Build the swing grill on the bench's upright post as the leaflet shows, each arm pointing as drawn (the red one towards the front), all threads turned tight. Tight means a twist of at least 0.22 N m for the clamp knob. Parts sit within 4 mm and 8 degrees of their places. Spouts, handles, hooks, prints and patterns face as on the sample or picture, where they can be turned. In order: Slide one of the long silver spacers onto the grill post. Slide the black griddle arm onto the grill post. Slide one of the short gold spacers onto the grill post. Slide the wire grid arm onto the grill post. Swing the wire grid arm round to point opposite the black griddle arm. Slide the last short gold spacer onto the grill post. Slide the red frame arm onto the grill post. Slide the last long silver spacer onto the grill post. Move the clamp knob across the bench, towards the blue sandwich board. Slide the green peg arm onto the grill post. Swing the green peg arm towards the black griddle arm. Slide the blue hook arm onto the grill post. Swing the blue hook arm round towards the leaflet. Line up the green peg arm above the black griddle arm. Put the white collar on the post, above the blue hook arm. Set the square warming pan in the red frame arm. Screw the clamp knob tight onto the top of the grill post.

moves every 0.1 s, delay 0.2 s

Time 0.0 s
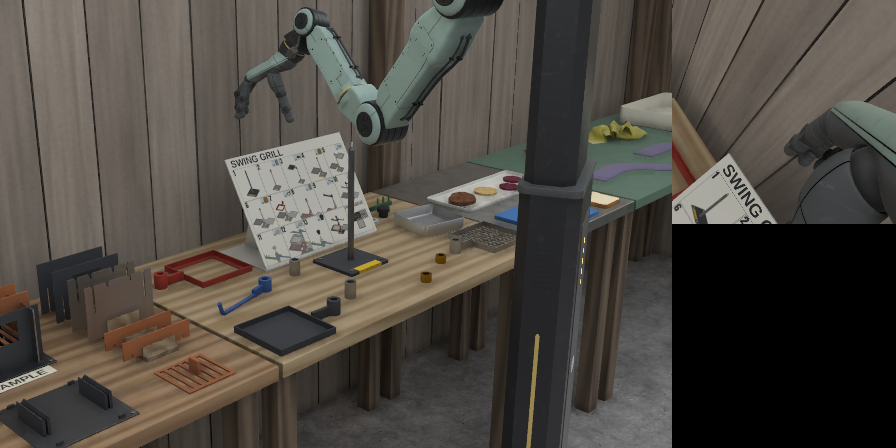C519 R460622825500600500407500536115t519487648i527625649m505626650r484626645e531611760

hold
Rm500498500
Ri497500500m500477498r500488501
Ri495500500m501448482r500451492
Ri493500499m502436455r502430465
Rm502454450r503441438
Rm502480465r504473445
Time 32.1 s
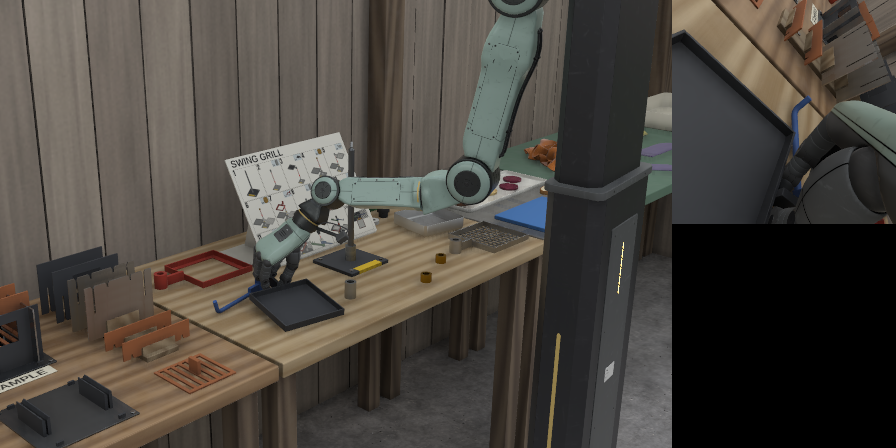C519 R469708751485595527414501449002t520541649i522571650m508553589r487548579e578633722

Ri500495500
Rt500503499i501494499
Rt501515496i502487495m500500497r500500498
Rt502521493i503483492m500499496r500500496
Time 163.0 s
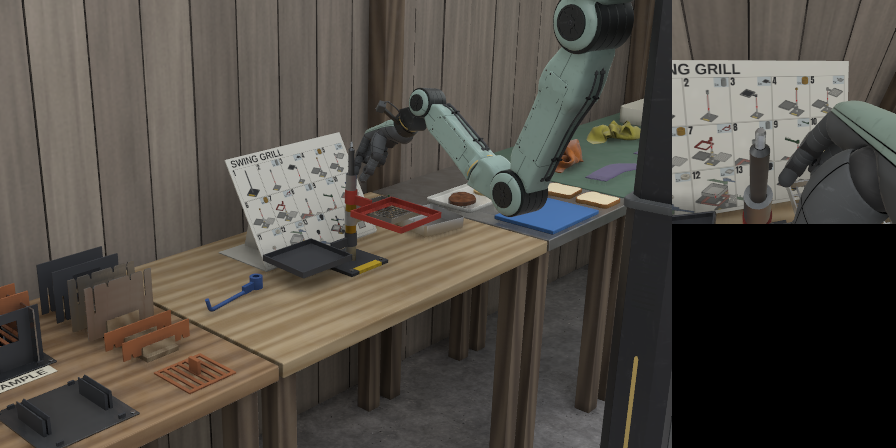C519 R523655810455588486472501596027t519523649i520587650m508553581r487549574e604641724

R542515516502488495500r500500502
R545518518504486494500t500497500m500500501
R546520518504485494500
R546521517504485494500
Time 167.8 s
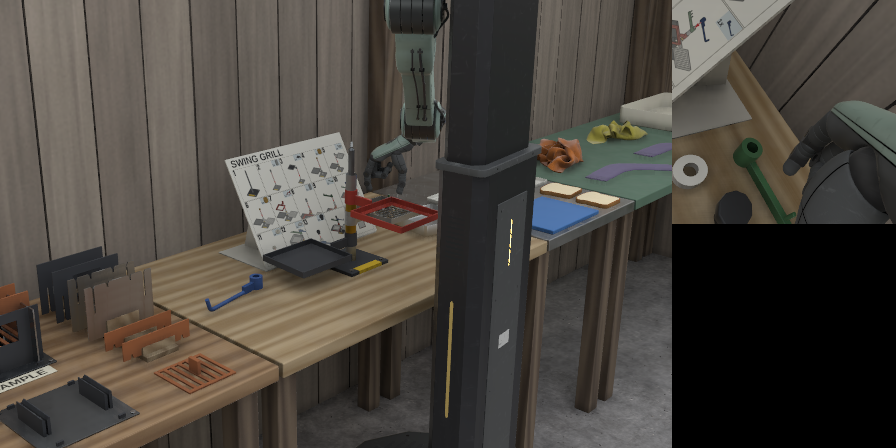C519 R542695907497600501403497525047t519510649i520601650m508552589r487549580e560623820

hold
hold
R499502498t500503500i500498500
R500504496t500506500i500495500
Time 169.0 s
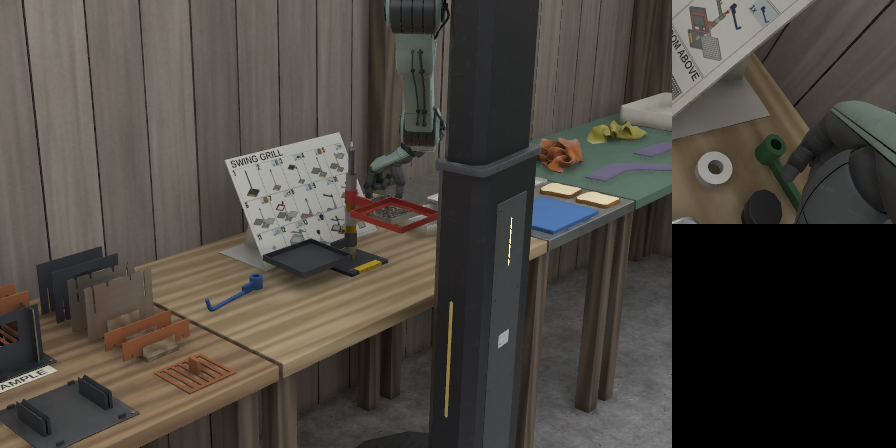C519 R542703901497600501403497525033t519520649i520592650m508552589r487549580e559627816

R500506500t500504500i500495500
R500504500t500504500i500495500
Rt500504500i500495500
Rt500504500i500495500
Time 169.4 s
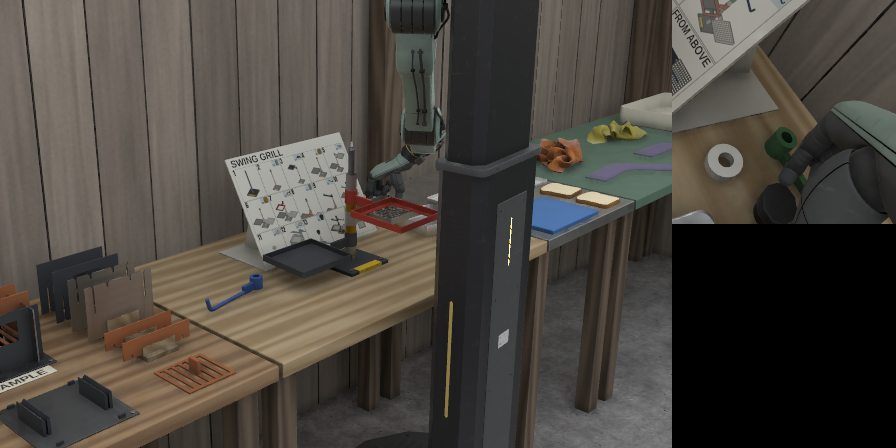C519 R542708900497600501403496525025t519525649i520585650m508552590r487549580e559626817

Rt500504500i500494500
Rt500504499i500495499m500500499
Rt501509498i501491497m500500496r500500497
Rt501513497i502488496r500500496
Rm500500496
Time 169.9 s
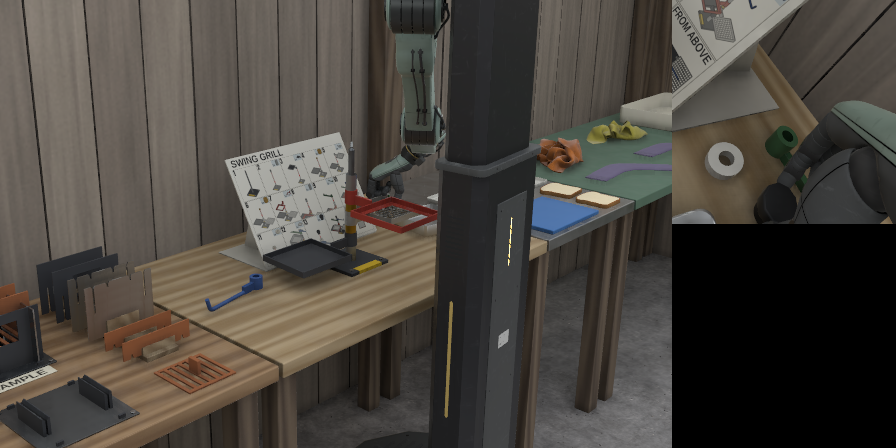C519 R542708900497600501403496525021t519527649i520581651m508552590r487549580e559626817

Rt501514497i502488497m500500496r500500497
Rm500500496r500500497
Rm500500496r500500497
Rm500500496r500501497
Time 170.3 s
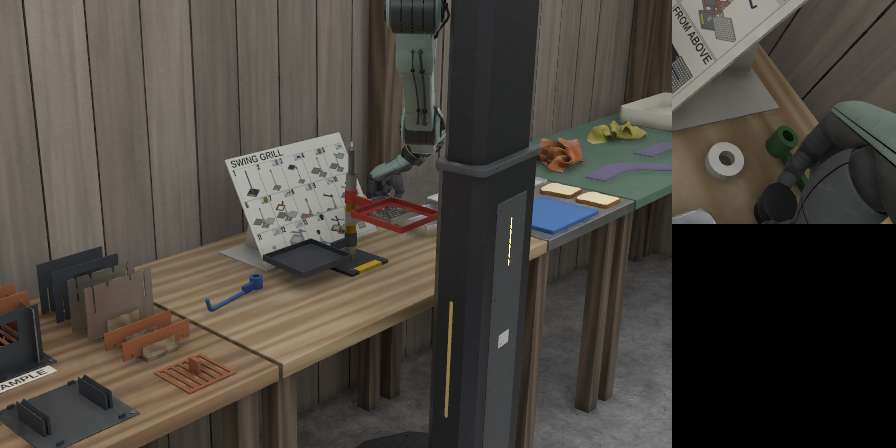C519 R542708900497600501403497525019t519528648i520580650m508553584r487549575e559626817

R500499501m500500496r500501497
hold
Rm500501497r500501497
hold
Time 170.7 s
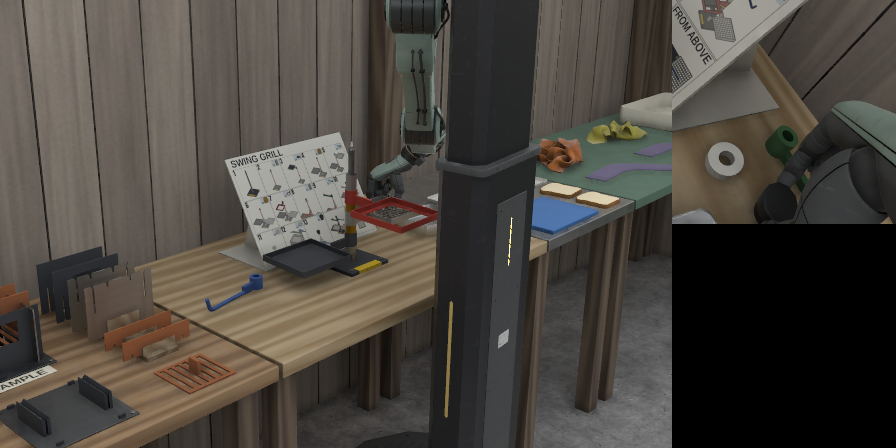C519 R542708901497600501403497525019t519528648i521581650m508553579r487550571e559626817

hold
R500498499r500501498
R501495499
R505489498
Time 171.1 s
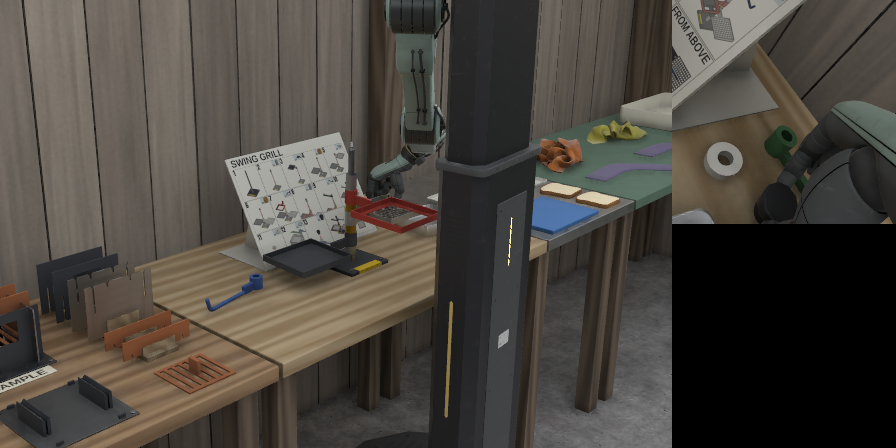C519 R542708901497600501403497525020t519528648i521581650m508554576r487550568e559626817

R510483496
R517477491
R525474487
R532475483
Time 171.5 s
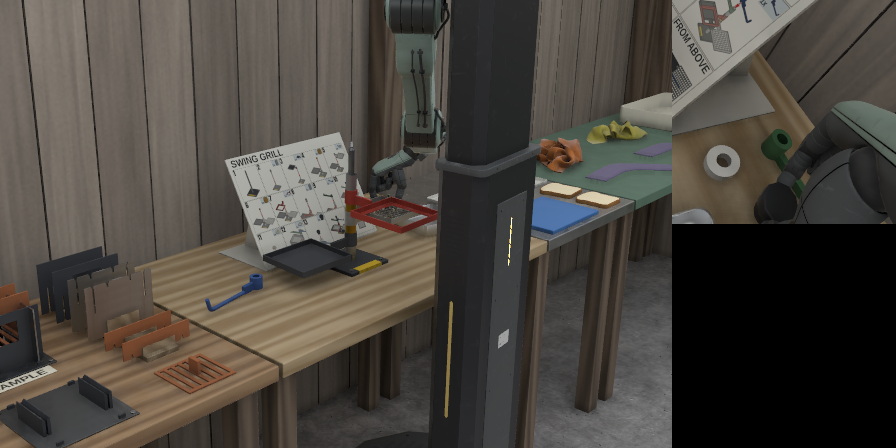C519 R545702899497600501403496525020t519528648i521581650m508554576r487551567e560629812

R537479479
R541485476
R543490474
R543495473
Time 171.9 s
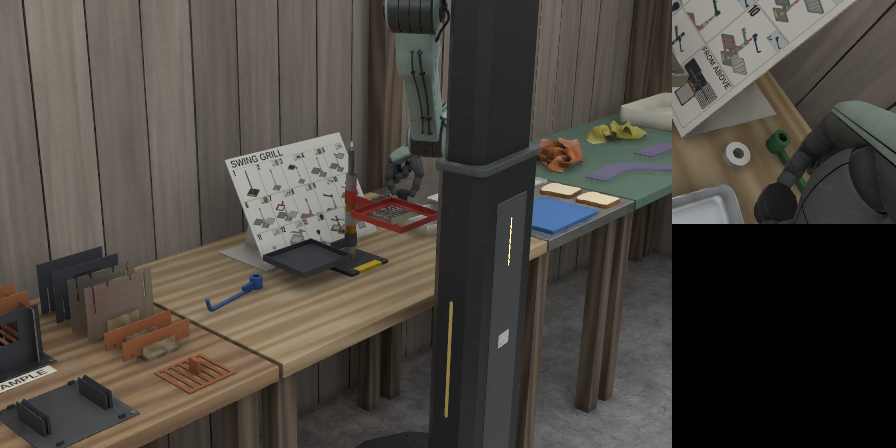C519 R560691891497600502403496525020t519528648i521581650m508554576r487551567e566633805

R543498473
R543502473
R543505473
R543506473
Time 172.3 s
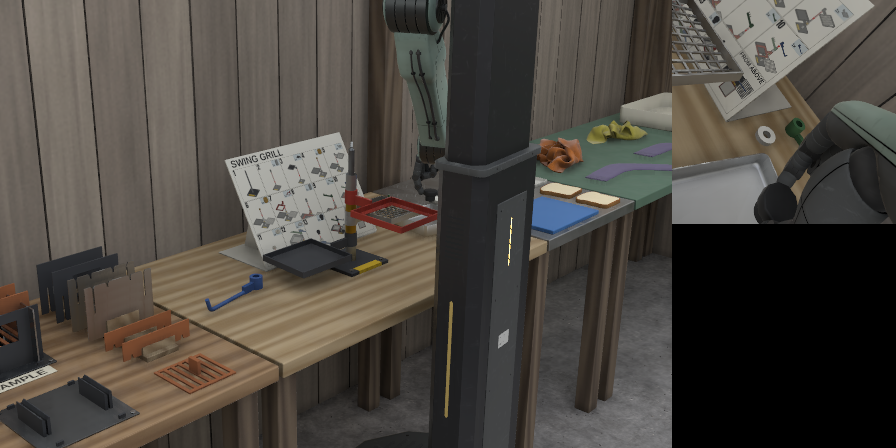C519 R576689880496600502403496525020t519528648i521581650m508554576r487551567e571635800

R544506473
R544507475
R542508476
R536511478
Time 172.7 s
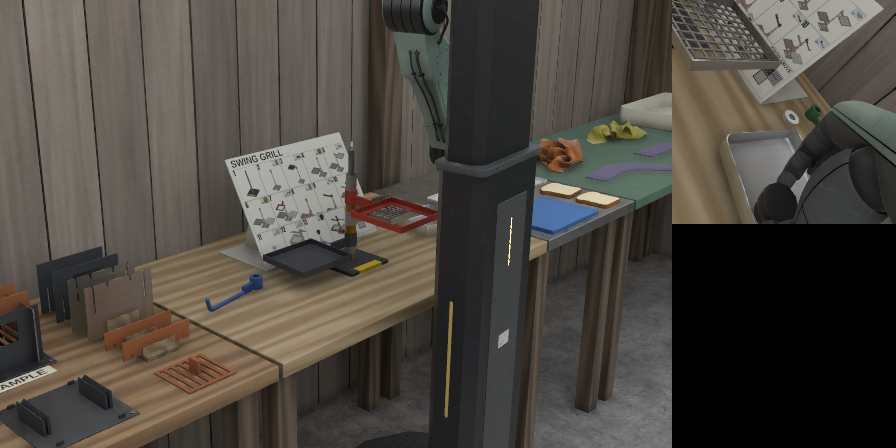C519 R598692866496600502403496525020t519528648i521581650m508554576r487551567e580635794

R527513481
R517516484
R508519487
R501519490
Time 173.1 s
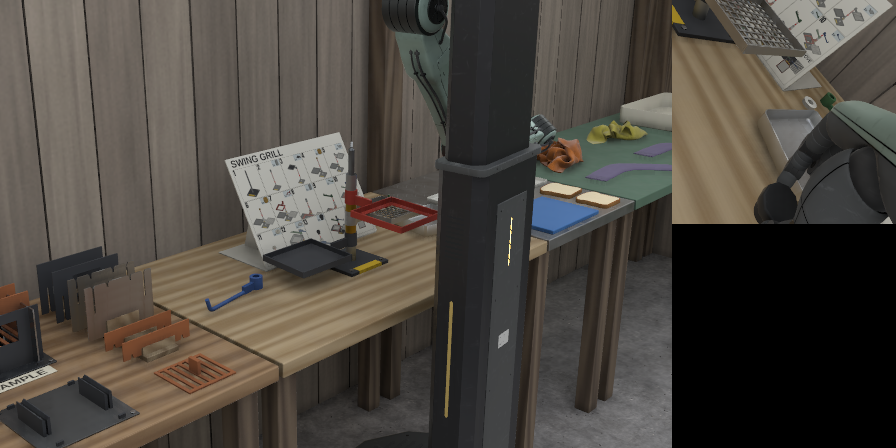C519 R611696858496600501403496525020t519528648i521581650m508554576r487551567e585633793

R499517493
R498514495
R499510496
R499506497
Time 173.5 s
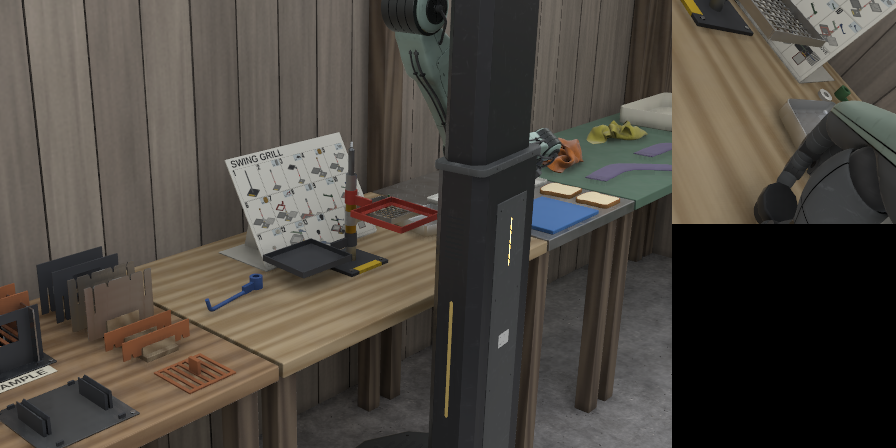C519 R612705853496600501403496525020t519528648i521581650m508554576r487551567e585634790

R499503499
hold
hold
hold
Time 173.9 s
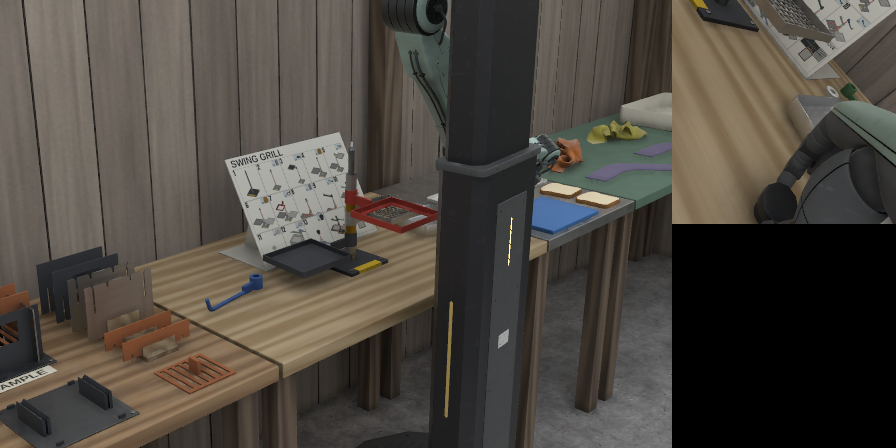C519 R612708852496600501403496525020t519528648i521581650m508554576r487551567e585635790

Rt501507499i501494499
R500499500t501500500i500499500
R500498500t500499500i500501500
R500498500
R500497501t500499500i500501500
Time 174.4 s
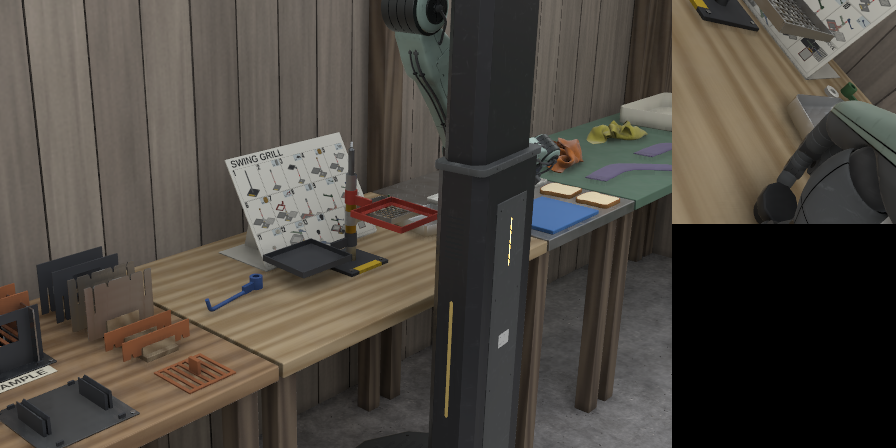C519 R612707852497600501403497525022t520526649i520582650m508554576r487551567e585635790

R500496502
R501491503t500495500i500505500m500500501r500500501
R500486506t500492500i500510500m500499506r500498506
R494482512500501500500t500494500i499509500m500500507r500497509
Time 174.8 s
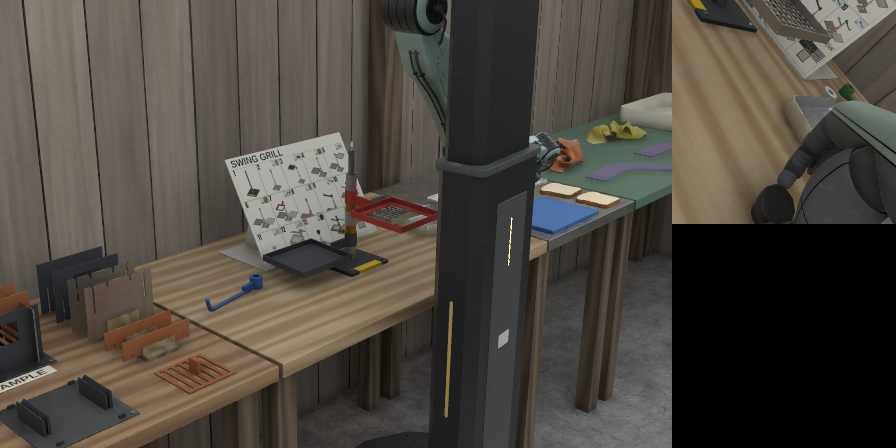C519 R612705853497600501403497525025t520525649i520584650m508554576r487551567e585634790

R486481517499503500500m500500507r500498509
R475483521498505500500m500500507r500499506
R465486525498507501500m500499506r500500504
R458490528499508501500
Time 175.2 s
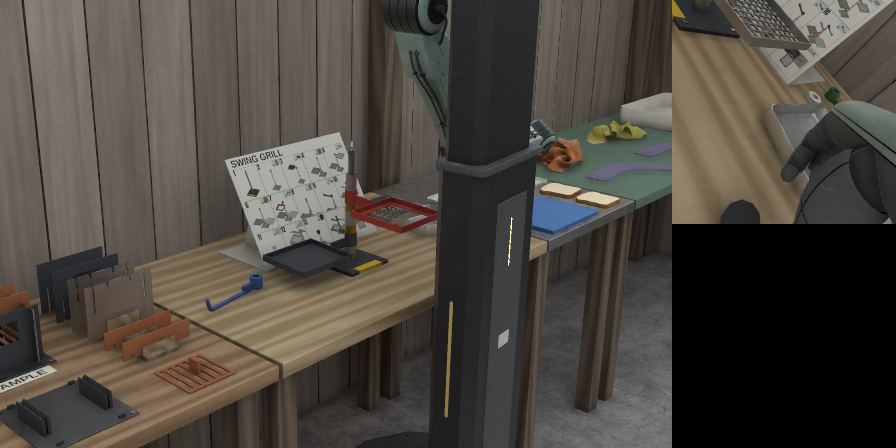C519 R606697860497600499405497530034t520519649i520593650m508553585r487548577e582635792

R456493528499508501500m500500502
R454496528499508501500
R453499528499509501500
R454500529499509502500
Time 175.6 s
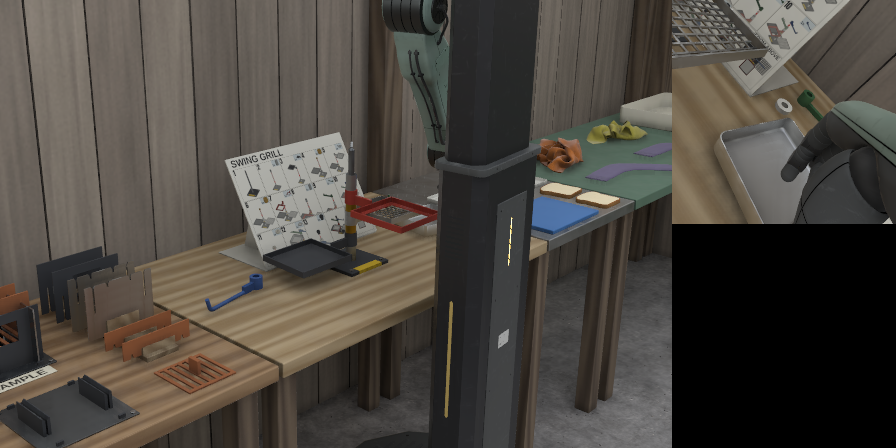C519 R587694873496600497409497541034t520519649i519593650m508552589r487548579e573637794

R454501529499508502500
R454503529499508501500
R454504529499508501500
R454504529499508502500
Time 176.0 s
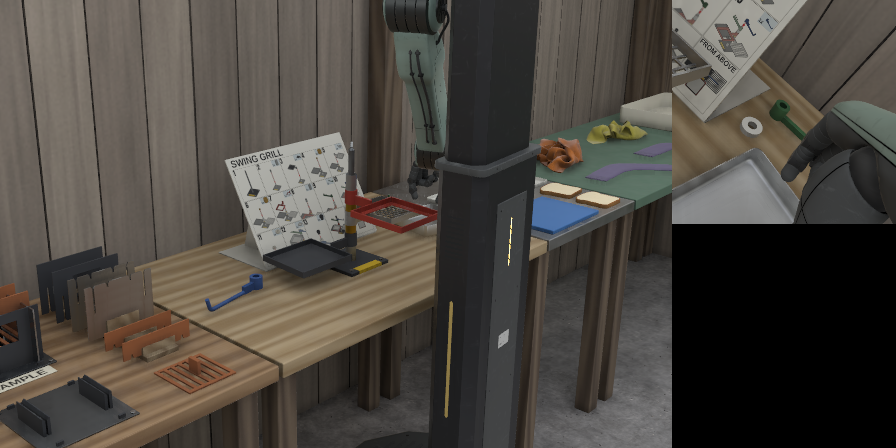C519 R567694886494600495415498552035t520519649i519593650m508552589r487548579e566637798

R454505529499509502500
R455506529499509502500
R456506529500508502500
R460506526500507501500
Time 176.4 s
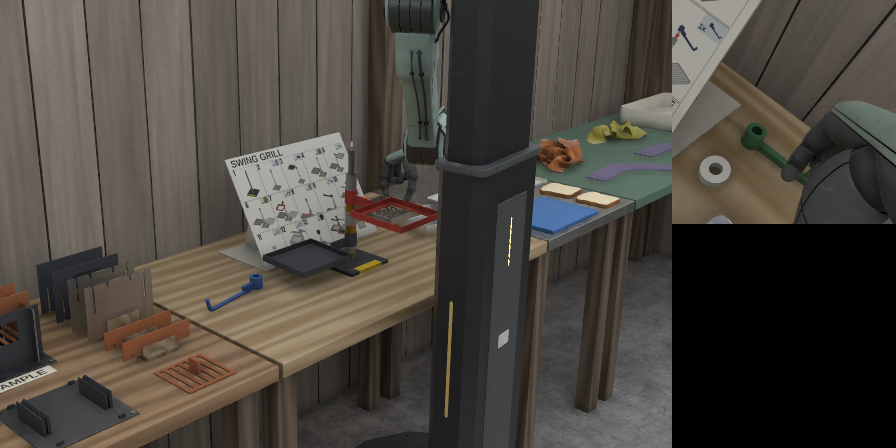C519 R549696897491599492421498562035t520519649i519593650m508552589r487548579e561635803

R467505522500506501500
R477504516500505501500
R486502510
R494501504501501501500
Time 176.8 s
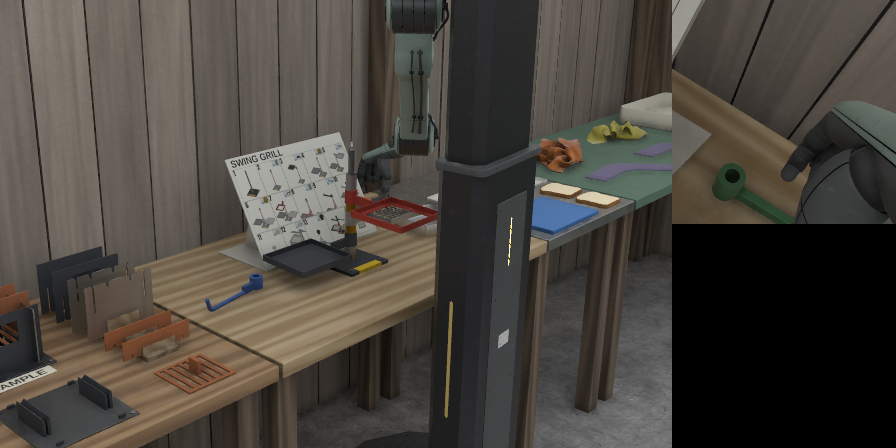C519 R532698908489599492428497569034t520519649i519593650m508552589r487548579e555632810

hold
hold
hold
hold
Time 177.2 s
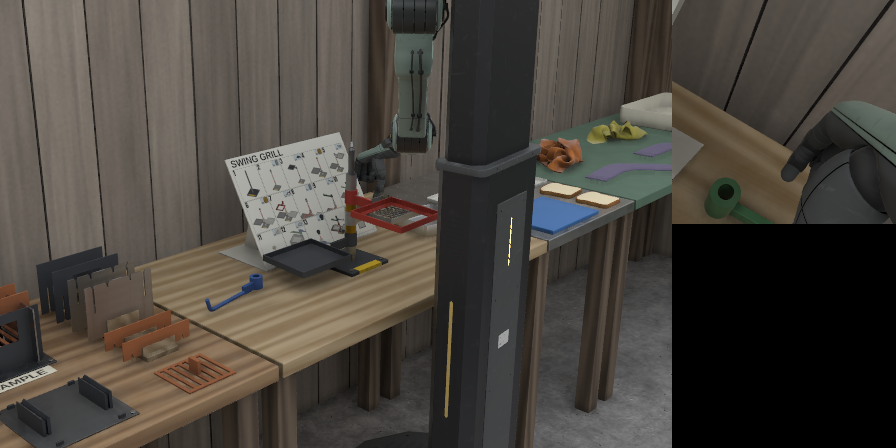C519 R530699910488599492429496570034t520519649i519593650m508552589r487548579e553630812

R500503501t500504500i500497500
R500506501t500505500i500495500
R500510500t500505500i500495500
R500514500t500504500i500495500
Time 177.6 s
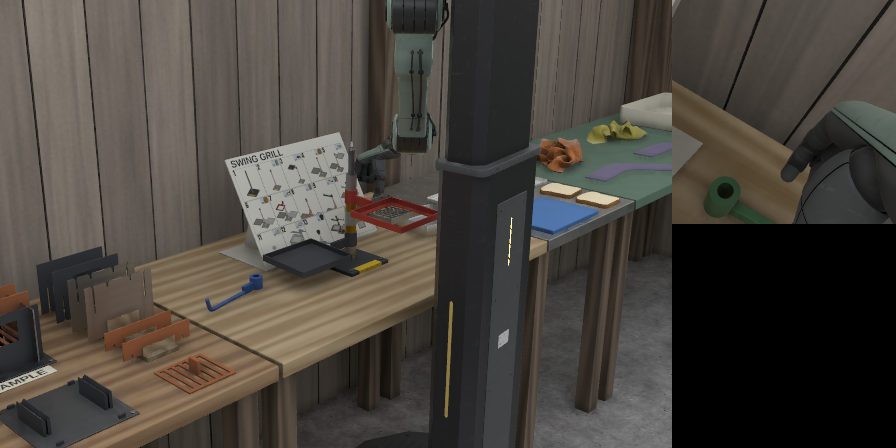C519 R530700910488599493429496570032t520521649i520591650m508552589r487548579e553630812

R500516500t500504500i500495500
R500516500i500495500
R500514500t499504500i500495500
R500511500t499504500i500495500
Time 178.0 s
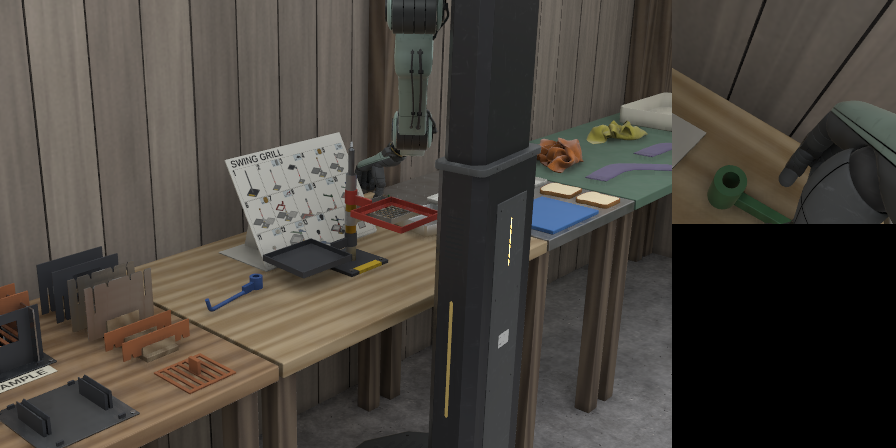C519 R530706910488599492429496570024t520526649i520585650m508552589r487548579e554629814

R500507500t500504500i501495500
R500504500t500504500i500495500
R500502500t500505500i500495500
Rt500505500i500495500
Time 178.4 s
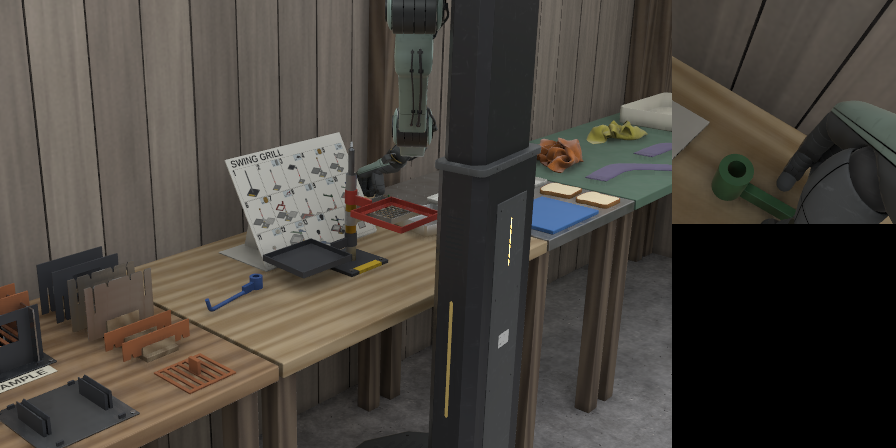C519 R530711910488599493429496570016t519531649i521579650m508552589r487548579e554627816

Rt500505500i501495500
R500500499t500505500i501495500
Rt500505500i501495500
Rt500505500i500495500
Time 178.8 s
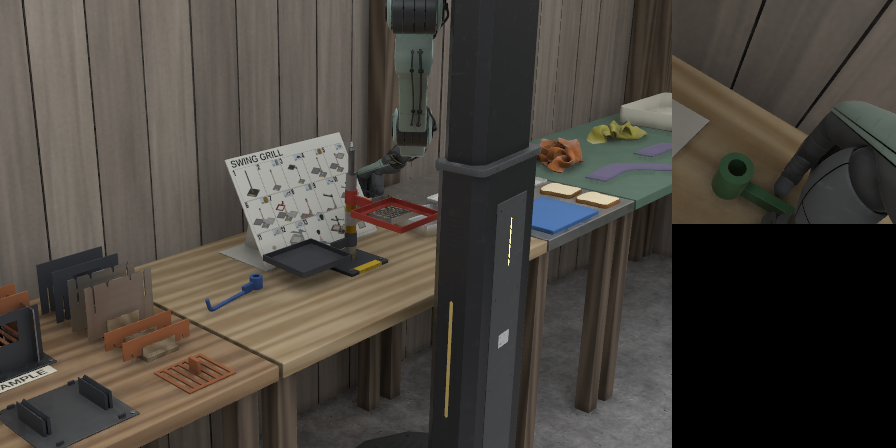C519 R530711910488599493429496570008t520536649i521573650m508552589r487548579e554627816

Rt500505500i500495500
Rt500505500i501495500
Rt500505500i500499500
Rt500505498i501493498
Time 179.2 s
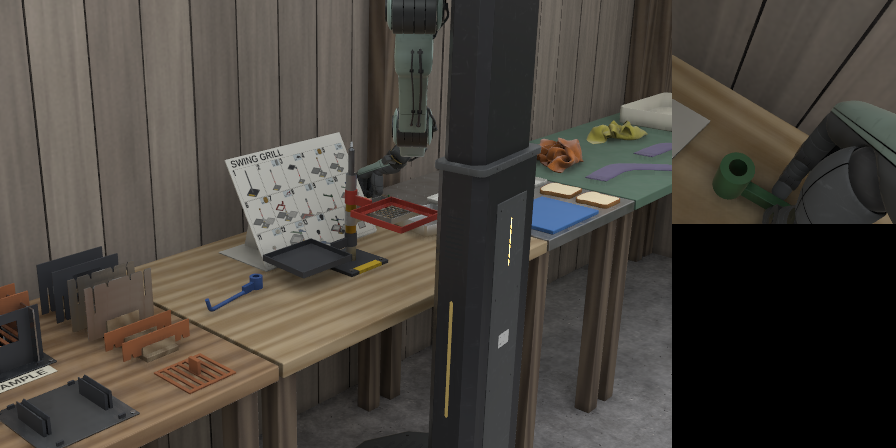C519 R530711910488599493429496570000t520542649i522568651m508552589r487548579e554627816

Rt501515495i502484494m500500497r500500497
Rt503523491i505474489m500500496r500500496
Rt503526490i505473488
Rt503527489i505473488m500500496r500500497
Rm500500496r500500497
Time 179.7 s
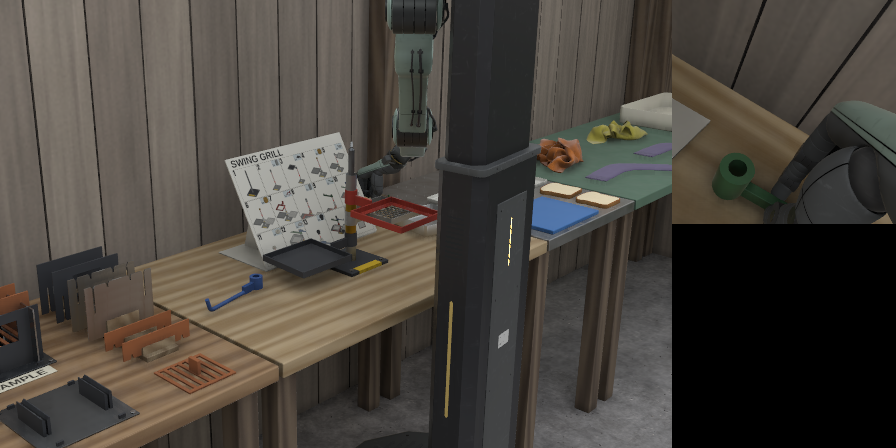C519 R530711910488599493429496570000t520543649i522566650m508553586r487549576e554628816

Rm500500496r500500497
Rm500500496r500501497
Rm500500496r500501497
R500495500e499496500
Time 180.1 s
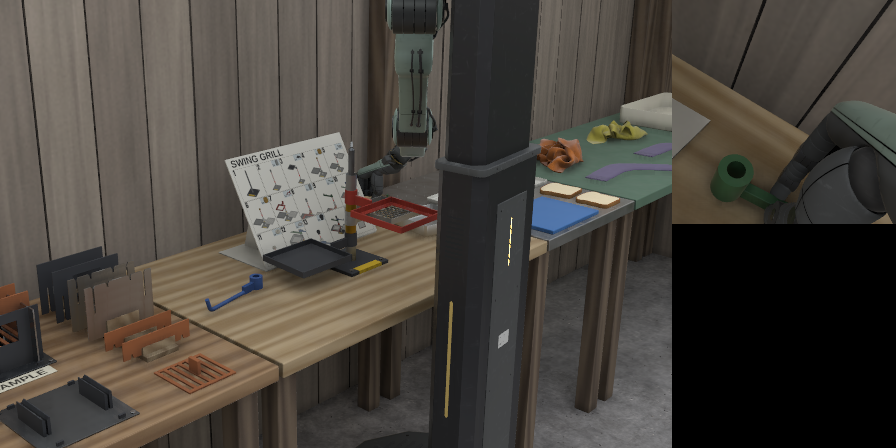C519 R530711910488599493429496570000t520544648i523566650m508553582r487549573e554628816

R500488500m500500497r500501497e499489500
R500480501e499483499
R500473500t505525490m500501498r500501498e499483497
R500475499e499482497
